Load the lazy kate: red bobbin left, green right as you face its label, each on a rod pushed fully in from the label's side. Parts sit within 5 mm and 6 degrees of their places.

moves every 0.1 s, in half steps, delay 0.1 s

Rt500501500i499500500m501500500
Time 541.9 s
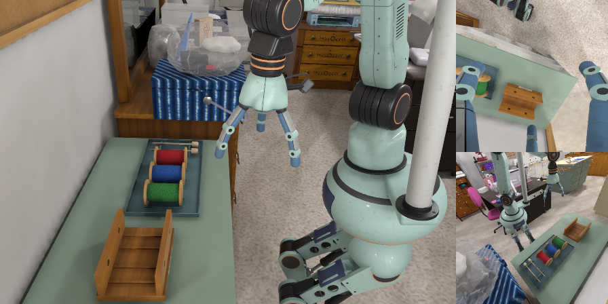C531 R520585402500600500486500401142t500418647i571541647m429541647e581497458

R493504512t500512500i490494500m510494500
R482512530497498501500
R470522551494498500500t500511499i491495499m509495499
R459528570492498499500t500507499i491495499m509495499
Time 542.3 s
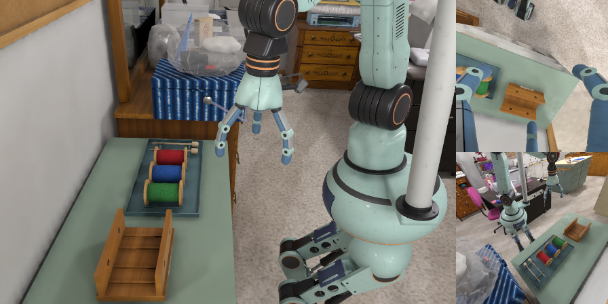C531 R518587407500600498487498401126t500429647i561535647m439535647e581496459

R453532581491496501500t500506500i490495500m510495500
R450534584493496502500t500505500i490494500m510494500
R451536586493496502500t500506500i491495500m509495500
R451536586493496502500t500507500i496497500m504497500
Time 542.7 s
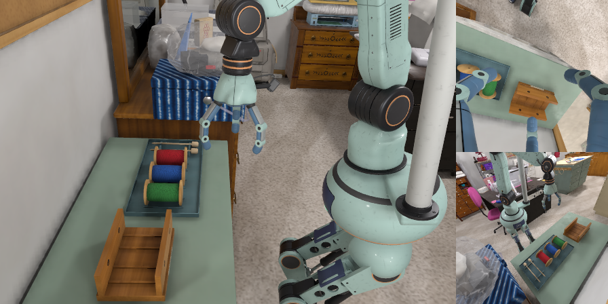C531 R507594424500600492489492401104t500437647i551529647m449529647e580497461

R451536586493496502500t500508500i497498500m503498500
R450536584493496502500t500500501
R449536585493496502500t500504500i487493499m513493499
R449536585493496502500i499499500m501499500
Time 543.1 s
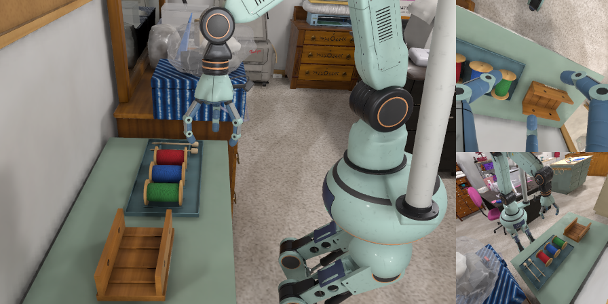C531 R496602442500599485493485401094t500442647i547527647m453527647e573499463

R451536584493496502500
R451536584493496502500t500502500
R449536585493496502500
R450536584493496502500i501501500m499501500
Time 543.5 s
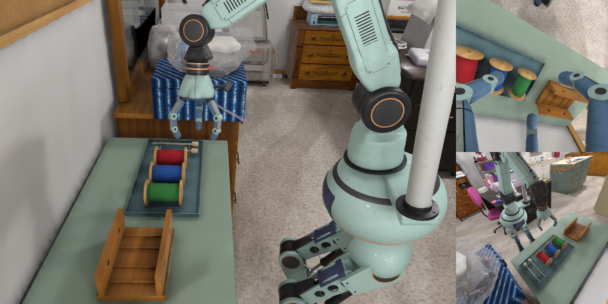C531 R485610461501598479496479402089t500446647i545526647m455526647e561504467

R451538584491496501500
R451538586490498503500
R451538586492498504500
R449536585493496502500
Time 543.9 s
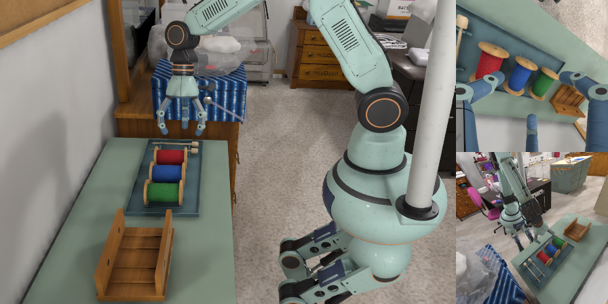C531 R474617479501596472499472404090t500447647i546526647m454526647e548514476

R452538578493496502500
R456546571493496502500
R468546546
R484542515497500501500
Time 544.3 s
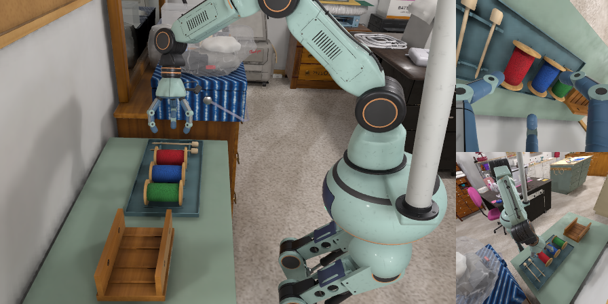C531 R464626495501594466502466406090t500447647i546526647m454526647e536527486

R496528499
hold
hold
R499502497
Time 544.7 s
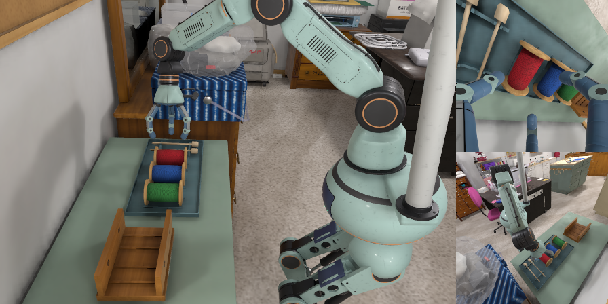C531 R463631495501594465502465406090t500447647i546526647m454526647e533532488

R501518492
R505534487
R504546482
R503552480
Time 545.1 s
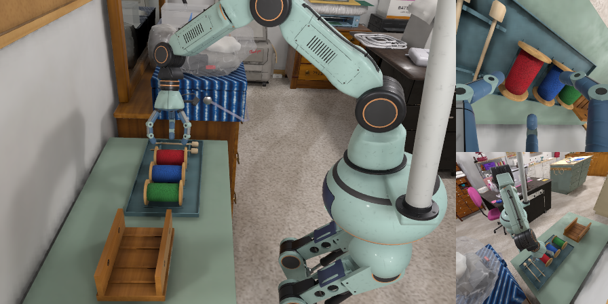C531 R463636493501594466502466406090t500447647i546526647m454526647e532533488

R503550482
R502544484
R500532487
R501524492
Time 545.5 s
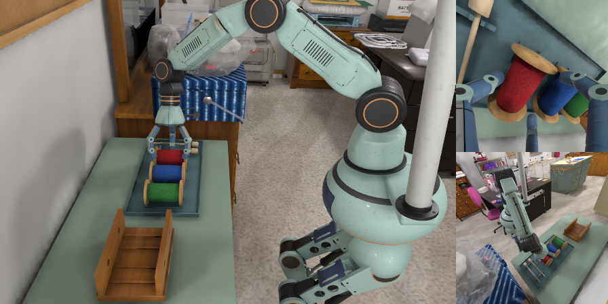C531 R463646490501594465502465406090t500447647i546526647m454526647e529537487

R501514496
hold
R500500500
Rt500512500i490494500m510494500
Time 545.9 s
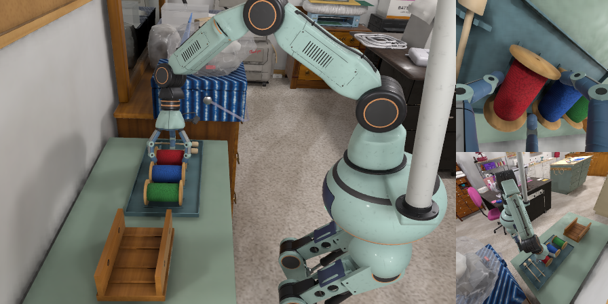C531 R464649489501594466502466406090t500447647i546526647m454526647e528538487

hold
Rt500512500i490494500m510494500
Rt500501500i494495500m506496500
Rt500503499i499498499m502498499
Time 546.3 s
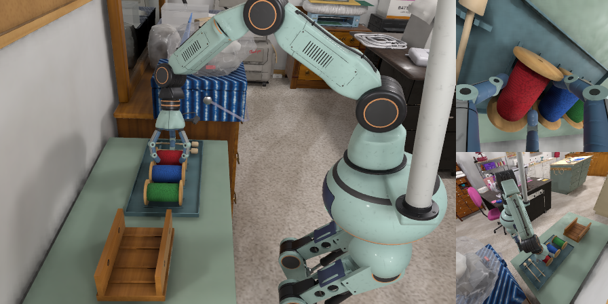C531 R464649489501594466502466406070t500455647i536522647m464522647e528538487

Rt500507498i496496498m505496498
Rt500510498i493495498m507495498
hold
Rt500512499i492494499m507494499
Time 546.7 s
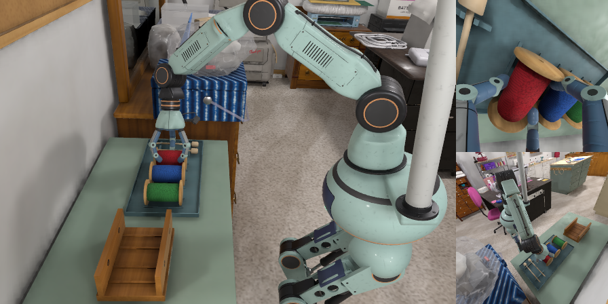C531 R464649489501594466502466406060t500456646i530519645m471519645e528538487

Rt500513498i494494499m506494499
hold
Rt500512498
hold
R500488500
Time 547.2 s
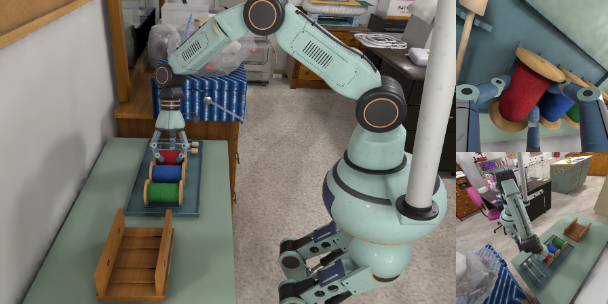C531 R464649489501594466502466406053t500458646i525518645m475518645e528538487

R498464499
R499434497
R500408494i497493499m503493499
R499406474
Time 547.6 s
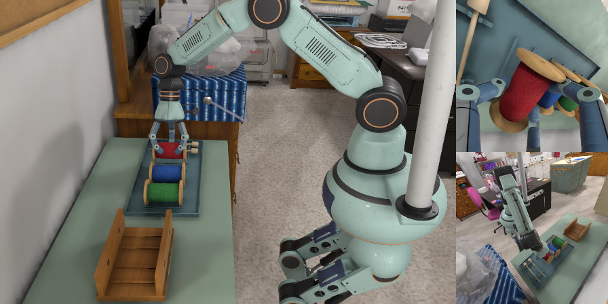C531 R464639488501594466502466406053t500459647i525518645m475518645e531534486

R496420443
R494444412
R494474395
R494492391
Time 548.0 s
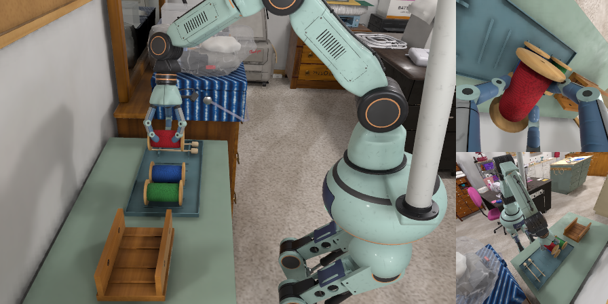C531 R463624474501594466502466406053t500459647i525518645m475518645e536525479

R494498391
R495500387i498493498m502492498
R495500389
R493498386
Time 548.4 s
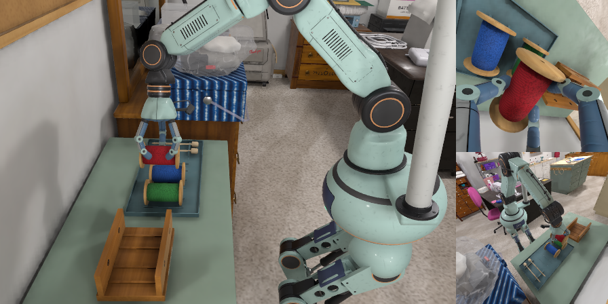C531 R462623450501594466502466406053t500458647i525518645m475518645e537523469

R493498386i497495499m504495499
R495500389
R495500389
R495500389
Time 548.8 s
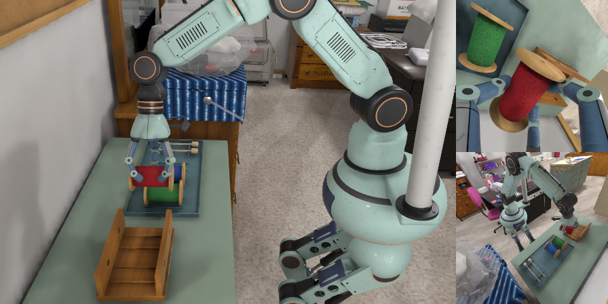C531 R461623425501594466502466406053t500459647i525518645m475518645e536524459

R494500391
R495500389
R494498391
R495500389m503493498
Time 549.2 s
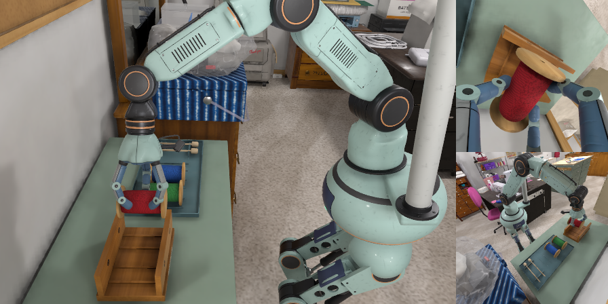C531 R460623401501594466502466406053t500459647i525518645m475519646e534528448

R494500395
R495508415
R499520446
R498522476
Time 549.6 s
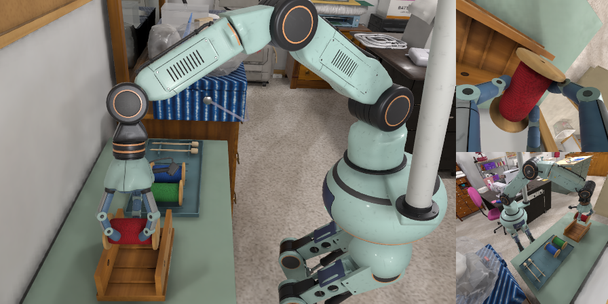C531 R459625381501594466502466406053t500459647i525518645m475518645e532535437

R500512494
hold
hold
hold
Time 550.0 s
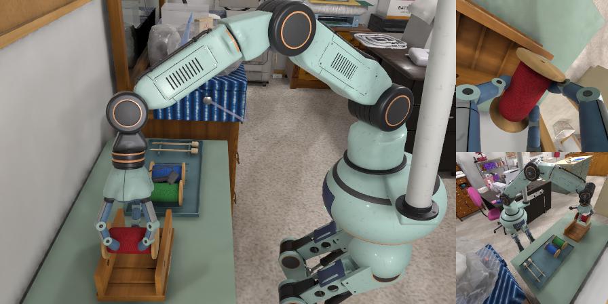C531 R459627379501594466502466406053t500459647i525518645m476518645e531537435

R497516503
R493534506
R494548504501500498500
R499552502
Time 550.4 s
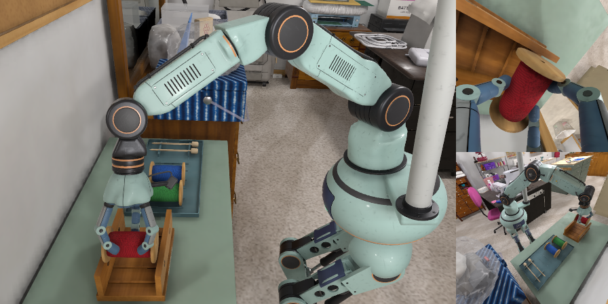C531 R458632380501594466502466406053t500459647i525518645m476518645e530538435

R502550501
R500544500
R500536500
R500526500
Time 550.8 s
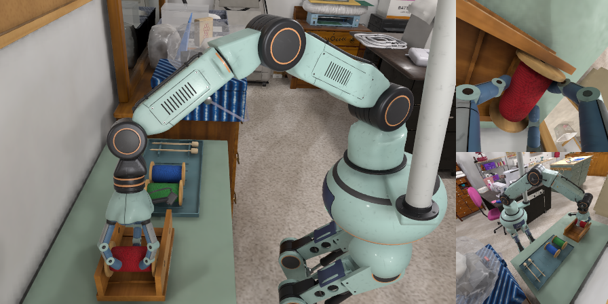C531 R458643380502594466502466406053t500459647i525518645m476518645e527544434

R502514501
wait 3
Rt500506499i498497499m501496499
Rt500499500i499500500m501500500
R500498500t500498500i502501500m499501500
R499494502t500499500
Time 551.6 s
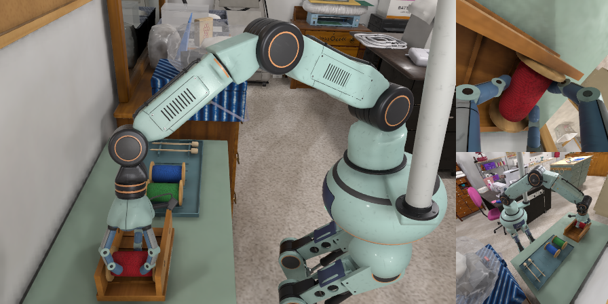C531 R458645380502594466502466406054t500458647i525519645m475519645e526546434

R499488504
R500486506m499500500
R500482506
R499476508t500503500i504501501m495501501
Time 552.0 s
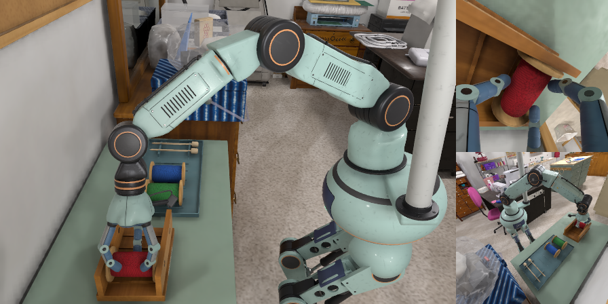C531 R458643380502594466502466406057t500456647i527519645m474520645e526544434

R499480508t500504500i505501501m494501501
Ri505500501m494500501
R500498500i504500501m496500501
Rm497500500
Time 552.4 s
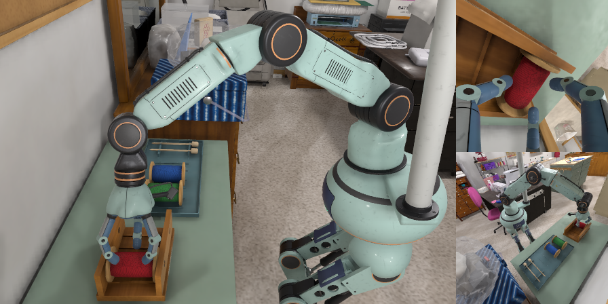C531 R458640382502594466502466406060t500460647i531520646m469520646e527542436

Rm498500500
R500488504i501500500
R500466513
R501448532t500489500i511506500m490506500
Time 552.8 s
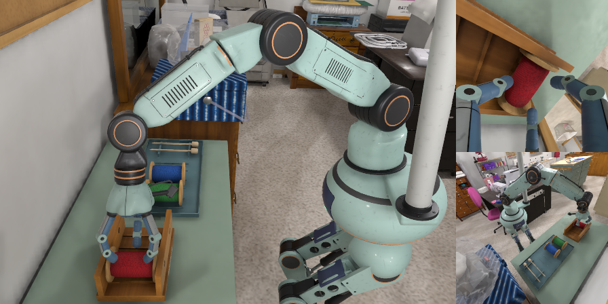C531 R458637382502594466502466406062t500460647i533520647m467520647e527542436

R504444557t500487500i512507500m488507500
R506454581m489506500
R509476597
R510490604
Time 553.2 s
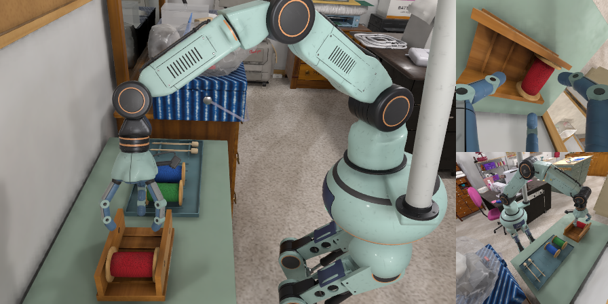C531 R459627397501594466502466406087t500448647i544526647m456526647e531533443

R511496609
R512496611
R513496607
R513496607502500501500
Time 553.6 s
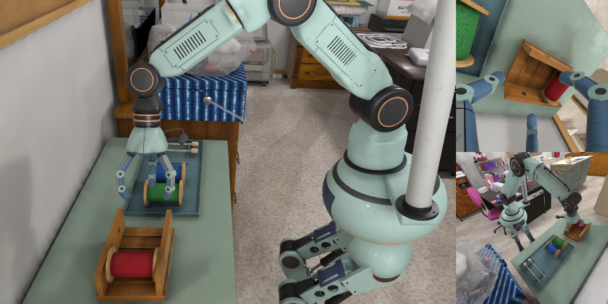C531 R461626420501594465502465406089t500448647i545527647m454526647e534526454

R513496609
R512498605
R512504599
R508514576
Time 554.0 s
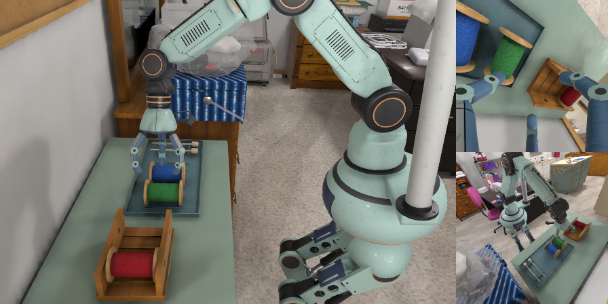C531 R464625443501594466502466406089t500448647i545527647m454526647e537522464

R504528536
R502530505
hold
R501504498
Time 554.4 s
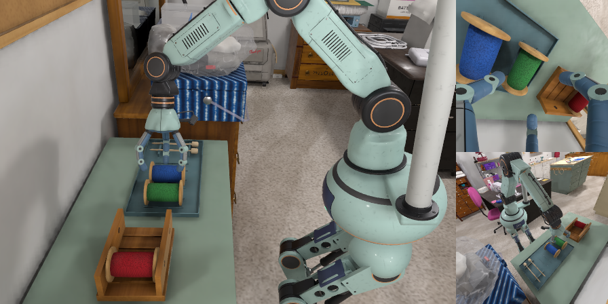C531 R465630450501594466502466406089t500447647i545527647m454526647e536524468

hold
hold
R500518494
R499538487
R497550484
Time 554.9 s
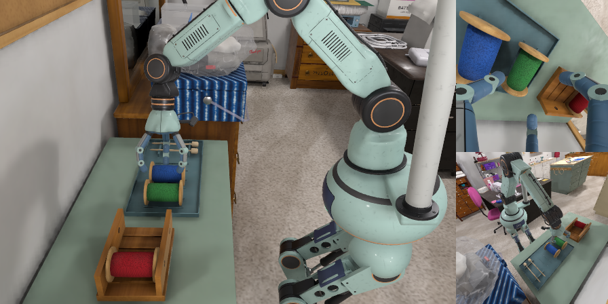C531 R465632450501594466502466406089t500447647i545527647m454526647e535524468

R498556482
R500552483
R502544484
R501534485
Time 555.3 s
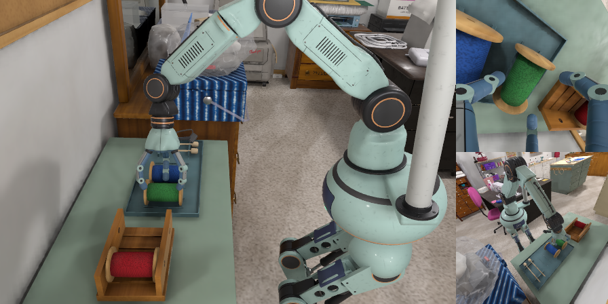C531 R464643446501594466502466406089t500447647i545527647m454526647e530530466

R500526489
R500514496
hold
hold
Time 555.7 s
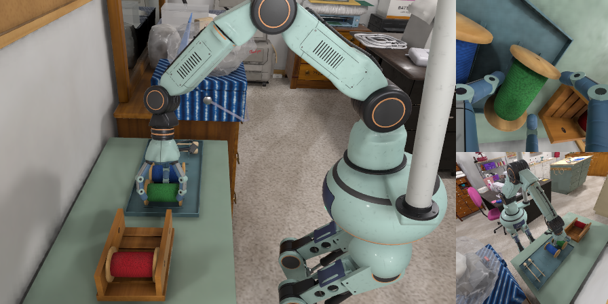C531 R464649444501594466502466406089t500447647i545527647m454526647e528533465

Rt500506500i495497500m505497500
R500500500500498500500t500512500i490494500m510494500
Ri490494500m510494500
Rt500499500i490493500m510494500
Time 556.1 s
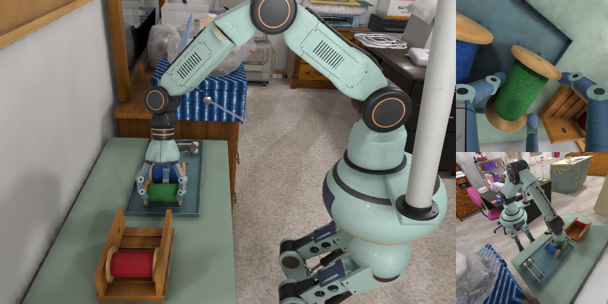C531 R464649444501594466503466406081t500452647i542525647m458525647e528533465

Rt500501499i500498499m500499499
Rt500505499i498497499m503497499
Rt500511498i495496498m506496498
Ri493495498m508495498
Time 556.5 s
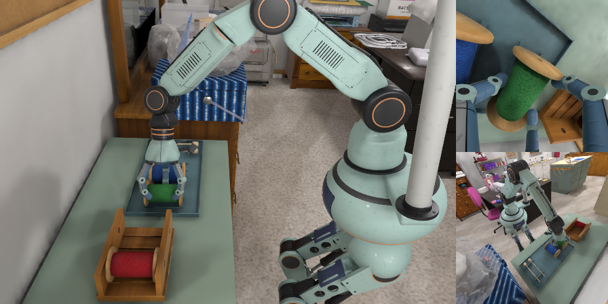C531 R464649444501594466503466406069t500453647i534521646m465521646e528533465

Rt500513498i491494498m509494498
Rt500513499i493494499m506494499
Rt500513498i495495499m505494499
hold
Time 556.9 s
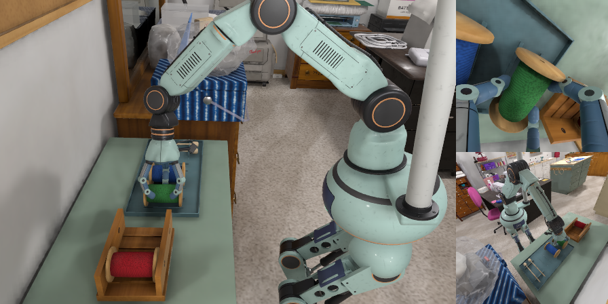C531 R464649444501594466503466406055t500458646i527518645m474518645e528533465

hold
R500480500
R501454498
R499430497
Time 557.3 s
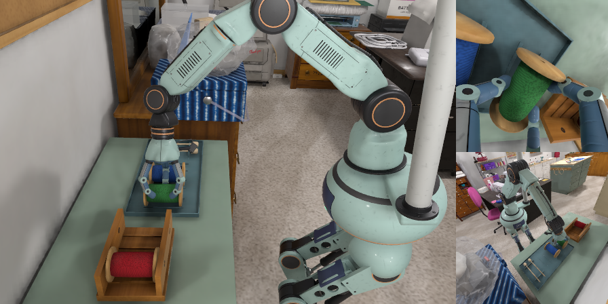C531 R464647444501594466503466406054t500459647i526519645m474518645e529532465

R496414492
R493414472
R490424447
R486452422
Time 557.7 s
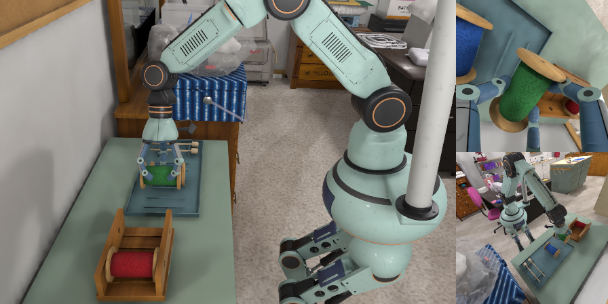C531 R464630441501594466503466406054t500459647i526519645m474518645e535524464

R481476408
R480494401
R481500401
R483500408499502502500
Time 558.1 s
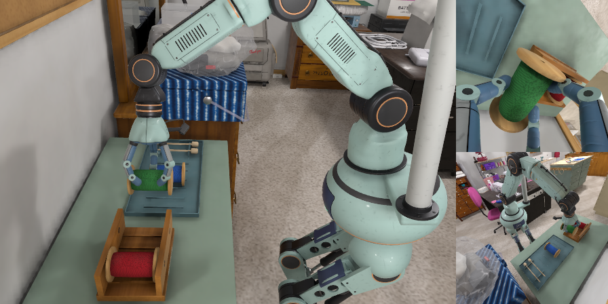C531 R460624422502594467503467406054t500459647i526519645m474518645e535525456

R484504417
R489514443
R495522473
R499518491
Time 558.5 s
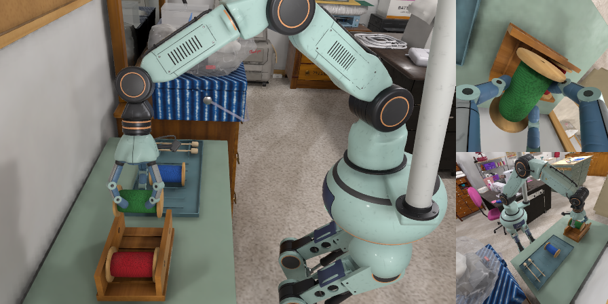C531 R457625405501594467502467406054t500459647i526519645m474518645e532530448

hold
hold
hold
R503516499
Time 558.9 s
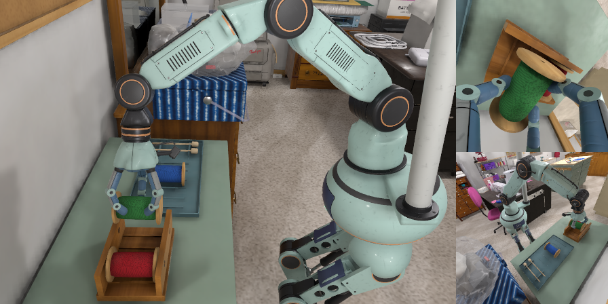C531 R457627404501594466502466406054t500459647i526519645m474518645e531531447

R503536497501500498500
R503548497
R500550500
R501550503
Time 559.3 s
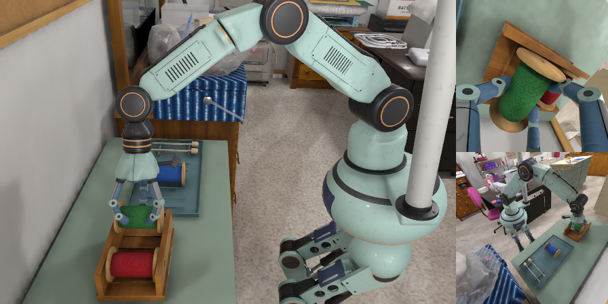C531 R458635403502594467502467406054t500459647i526519645m474518645e529534447

R502542501
R502534501
R500524500
R500514500
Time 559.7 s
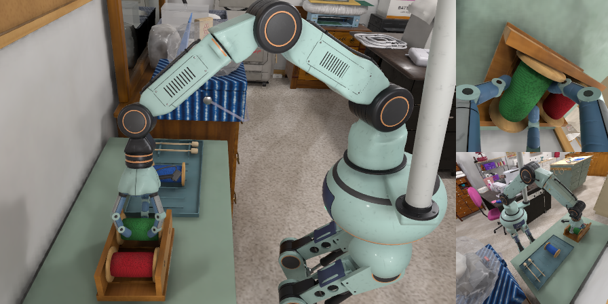C531 R458644404501594466502466406054t500459647i526519645m474518645e527538446

R500504500
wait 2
Rt500506499i498497499m502497499
Rt500499500i499500500m501500500
R500498500i501500500m499500500
R499494502i501500500m499500500
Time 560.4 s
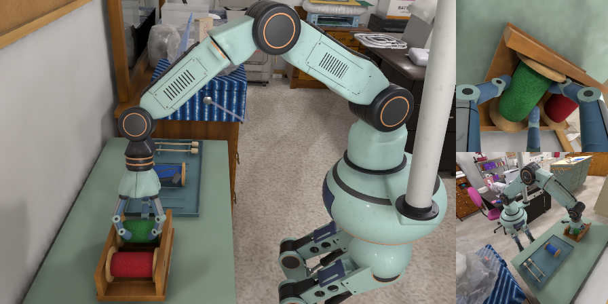C531 R458645404501594467502466406054t500458647i525519645m475519645e526539446

R499490504
R500486506
R500482506
R502476507t500501500i502500500m498500500
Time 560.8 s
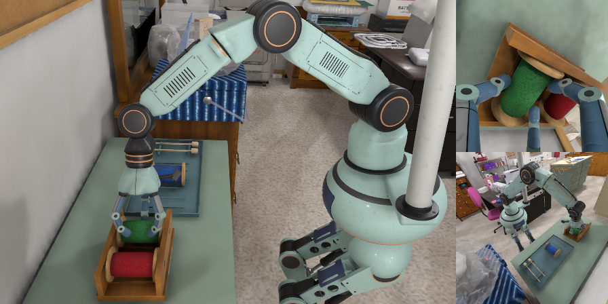C531 R457643404501594467502467406056t500457647i526519645m474519645e527538446

R500480506t500504500i505501501m495501501
Ri506501501m494501501
R500498500
Rt500501500i503500501m497500501
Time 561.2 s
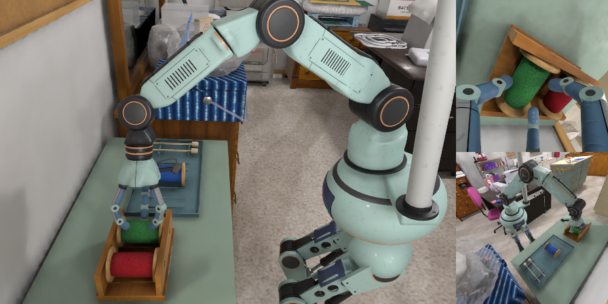C531 R458640406501594467502467406058t500460647i530520646m470520646e528536447

R500500500i502500501m498500501
R499490504
R498472510
R499452519504500500500
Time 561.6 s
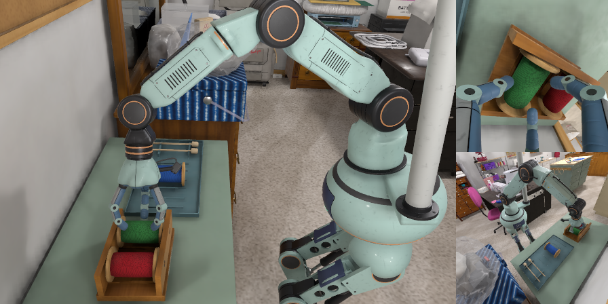C531 R457639406501594467502467406062t500461647i533520647m467520647e528536447

R501440526511500500500
R500446528519500501500
R500468523527498502500
R500488517530498500500
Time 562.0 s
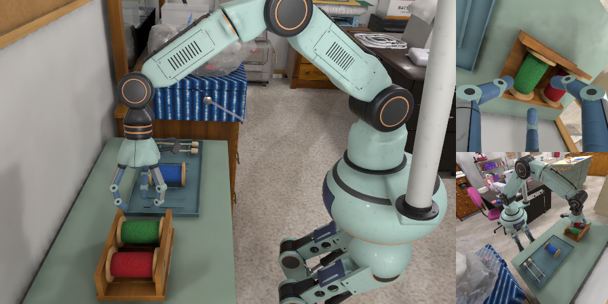C531 R458628411501597474502474404062t500461647i533520647m467520647e532530449

R501494513530500500500
R500496513525500501500
R501496509519500501500
R500498506513500500500
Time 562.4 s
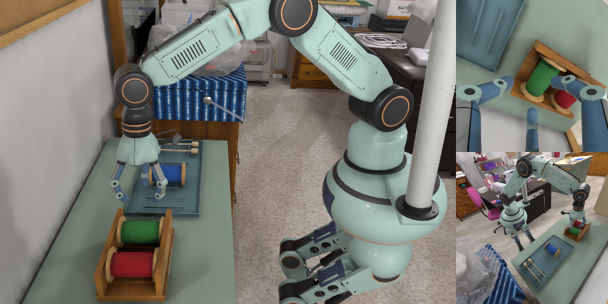C531 R458626415500600494503494400062t500461647i533520647m467520647e533530445

hold
hold
hold
Rt500498501i502501501m498501501
Rt500487503i511506503m489506503
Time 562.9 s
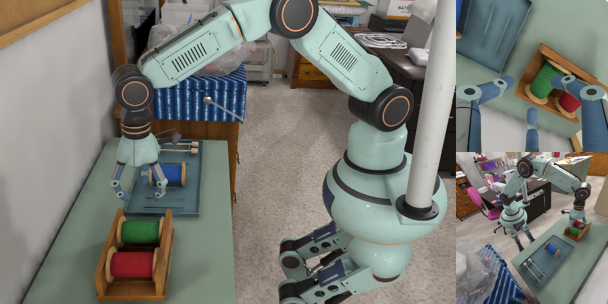C531 R457625416500600500503500400062t500461647i534520647m467520647e533530444

Rt500472503i524513503m476513503
Rt500466500i529516500m468518500
Rt500473498i527515497m473516497
Rt500484497i517510496
